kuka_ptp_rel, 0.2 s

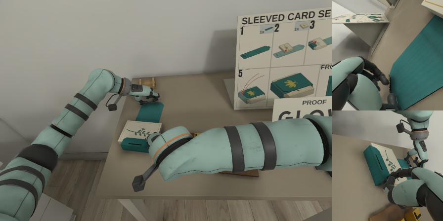R joints 105 18 -82 105 70 -80 99, 421 179 28, 4 5 -100, 72 69 6, 0, tips 28 66 80, 24 92 102, 5 34 54. L joints 47 53 -9 80 109 -76 -38, 645 311 3, 32 -9 -94, -42 88 -23, 10, tips 14 -23 89, 15 -55 91, 5 -37 55. Torso joints 132. Base. Head 22 30. Camera 224 35 440, 63 32 -70, 36 -93 -10

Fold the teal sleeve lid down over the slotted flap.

R: PTP_REL {A1 0.00, A2 -0.01, A3 0.00, A4 -0.05, A5 0.01, A6 0.02, A7 -0.04}
L: PTP_REL {A1 4.45, A2 0.31, A3 -3.27, A4 -4.37, A5 4.65, A6 -8.04, A7 -3.53}
L: GRIP(17.8)
L: SET_middle({middle_x -1.0, middle_y 0.0, middle_z 1.1})
